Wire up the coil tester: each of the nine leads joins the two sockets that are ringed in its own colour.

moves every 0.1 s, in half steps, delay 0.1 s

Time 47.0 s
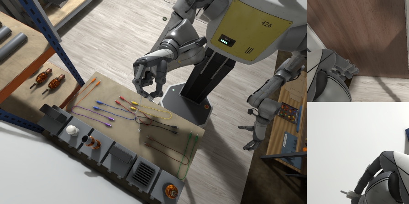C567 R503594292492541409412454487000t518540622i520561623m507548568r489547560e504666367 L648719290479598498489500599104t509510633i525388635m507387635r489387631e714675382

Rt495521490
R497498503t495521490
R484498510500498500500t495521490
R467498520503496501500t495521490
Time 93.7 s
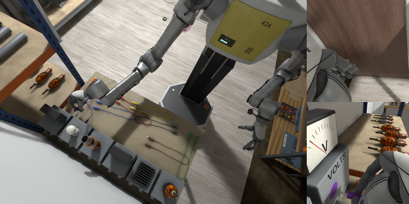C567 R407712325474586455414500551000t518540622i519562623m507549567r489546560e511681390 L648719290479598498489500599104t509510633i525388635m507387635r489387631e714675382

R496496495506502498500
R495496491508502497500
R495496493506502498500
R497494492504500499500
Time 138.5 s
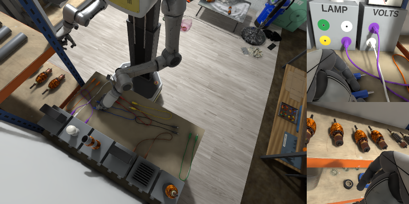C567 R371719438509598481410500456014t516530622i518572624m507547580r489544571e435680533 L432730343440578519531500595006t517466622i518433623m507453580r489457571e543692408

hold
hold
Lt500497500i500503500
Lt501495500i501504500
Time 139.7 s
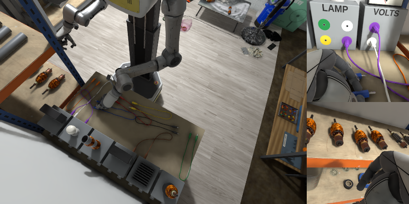C567 R371719438509598481410500456014t516530622i518572624m507547580r489544571e435680533 L432730343440578519531500595000t518460622i520439622m507453576r489457568e543692408

Lt501491497i502507497m500500497r500500497
Lt501489496i502509496m500500497r500499497
Lt501490497i501508497m500500497r500499497
L508498499t501490496i501508496m500500497r500499497
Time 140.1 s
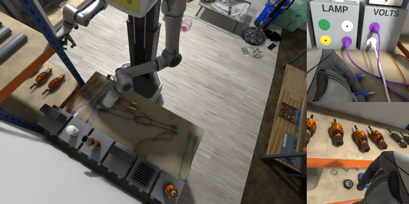C567 R372719438509598481410500456014t516530622i518572624m507547580r489544571e435680533 L432730343440578519531500595000t518461622i520438623m507453572r489456564e543692408

L523496494t501490496m500500497r500499497
L538488489t501488496i502511495m500499497
L547474488500500500500t501491497i501508496r500499498
L545464488t501491497r500498499
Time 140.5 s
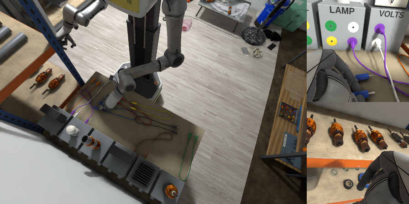C567 R371719438509598481410500456014t516530622i518572624m507547580r489544571e435680533 L438728342440578519531500595000t518460622i519438623m507452569r489455561e546691408

L535462490500498500500t501491496m500499499
L531456487500494500500t501490496
L538448482500486500500
L545442478498480501500e519496510
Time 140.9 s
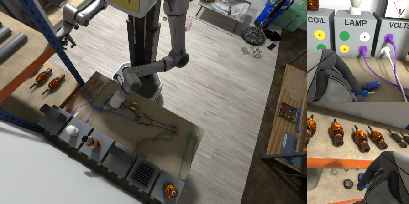C567 R372719438509598481410500456014t516530622i518572624m507547580r489544571e435680533 L445720339440578517528500596000t518460622i519438623m507451567r489453560e553689406

L546444475498478501500t501490496i502510495e514498514
L544450474498478501500t501487495i502512494
L542458475498478501500t502485494i503514493
L549460470497474499500t502483493i503516492
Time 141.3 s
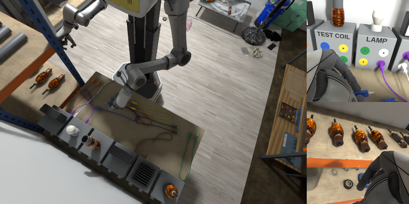C567 R372719438509598481410500456014t516530622i518572624m507547580r489544571e435680533 L454709333437578507512501599000t518460622i519438623m507451567r489453560e556689409

L561458463497466499500t502481492i504517491
L578460451496456499500t502479490i503519489
L594470441496448499500t502479490e478510533
L604482435496442499500t502479490e470512530
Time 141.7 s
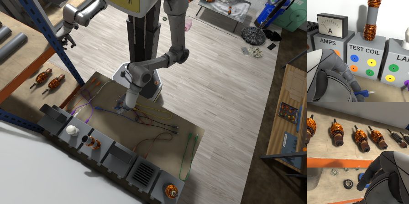C567 R372719438509598481410500456014t516530622i518572624m507547580r489544571e435680533 L468702323438578489487503599000t518460622i519438623m507451567r489453560e554690414

L608492432495440498500t502479490
L608502432494440496500t502479490e460510512
L603506432494440496500t502479490e479504488
L596512436494444494500t502479490e478502480
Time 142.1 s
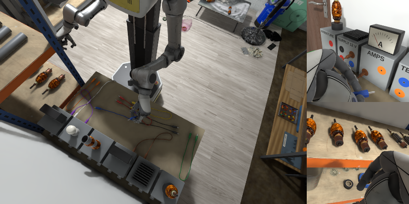C567 R372719438509598481410500456014t516530622i518572624m507547580r489544571e435680533 L490700308449578463448506585000t518460622i520438623m507451567r489453560e548692419

L586518442491450493500t502479490e474504482
L569522454493460492500t503479490e489500476
L551520465494468494500t503479490e501498474
L541520471494474494500t502481492i502517491e495498479
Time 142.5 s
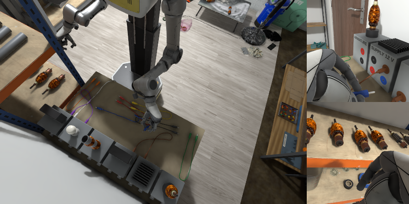C567 R372719438509598481410500456014t516530622i518572624m507547580r489544571e435680533 L507704296467577446424512564000t518460622i520438623m507451567r489453560e545692415

L537522472493476492500t502487494i501512494e483500483
L535530468495476491500t501491497i500508497
L533542461495476491500t501491496
L522544460498482494500t501490496i501509496
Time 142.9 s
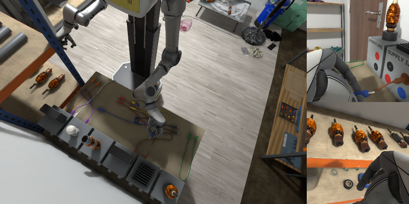C567 R372719438509598481410500456014t516530622i518572624m507547580r489544571e435680533 L515710289480576439415518550000t518460622i519438624m507451567r489453560e543692410

L508540468499490496500t502487495i502512494
L491534469t502485494i503514493
L480536461t502486494i503513493
L473530452t502490496i502509495e476490449
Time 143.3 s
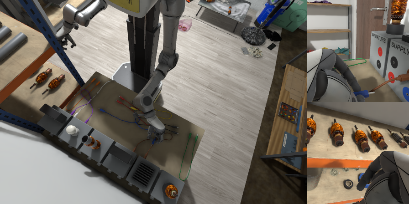C567 R372719438509598481410500456014t516530622i518572624m507547580r489544571e435680533 L516718281486576437413521544000t518460622i520438624m507451567r489453560e538692404

L471522449t502488495i501511494e474488445
L475512454t502484494i502515492e476488451
L478506463t502482493i503517491e477490459
L486500478t502480491i502519489e484492474
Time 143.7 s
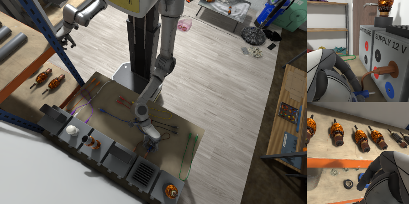C567 R372719438509598481410500456014t516530622i518572624m507547580r489544571e435680533 L511723271487576437413521544000t518460622i522438624m507451567r489453560e532690394

Lt502481492i501518490e493496486
Lt501487495i502513494r500500499
L501498502t501490496i501510496
Lt501489496
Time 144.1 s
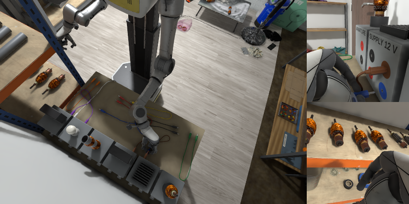C567 R372719438509598481410500456014t516530622i518572624m507547580r489544571e436680533 L509723269486576437413521544000t518460623i519439623m507451567r489453560e531689391

Lt501489496i502510495
L499498498t501489496r500500501
L496496495502500499500
L495496491506498498500
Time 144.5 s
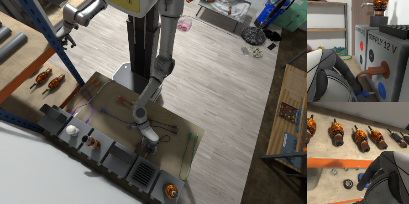C567 R372719438509598481410500456014t516530622i518572624m507547580r489544571e435680533 L509723268486576437413521544000t518460623i519438624m507451567r489453560e531689391

L494496489
L495496491504500499500
L496498495
L496498495
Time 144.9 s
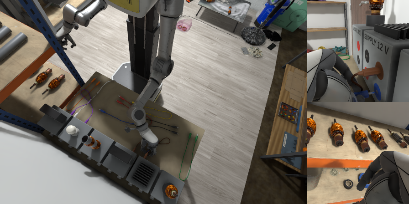C567 R372719438509598481410500456014t516530622i518572624m507547580r489544571e435680533 L508723266488578439413521544000t518460623i519438624m507451567r489453560e529688388

L496498495
L496498495
L498498494
L498498494t501487495i502513494
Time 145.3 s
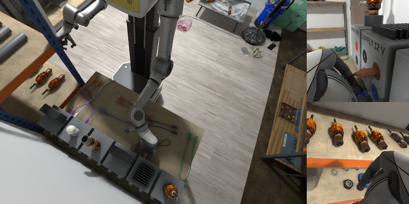C567 R372719438509598481410500456014t516530622i518572624m507547580r489544571e435680533 L507723265488578439413521544000t518460623i519438624m507451567r489453560e528687387

Lt502484494i503515493
Lt501487495i502512494
L500498500t502484494i503514493
Lt502482492i502517491
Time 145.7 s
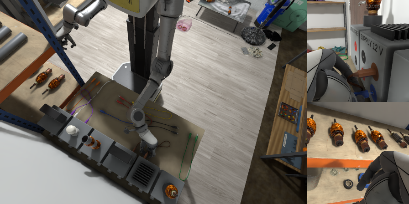C567 R372719438509598481410500456014t516530622i518572624m507547580r489544571e435680533 L507723265488578439413521544000t518460623i519439624m507451567r489453560e527687386

Lt502480491i503518490
Lt503478490i502521488
Lt503477489i501521487
Lt502477489
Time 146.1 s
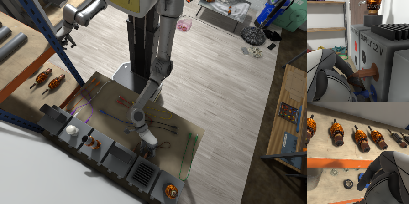C567 R372719438509598481410500456014t516530622i518572624m507547580r489544571e435680533 L507723265488578439413521544000t518460623i520439624m507451567r489453560e527687386

Lt503477489i504521487
Lt503477489
Lt503473486i505524484
L499498498t504470484i506527482
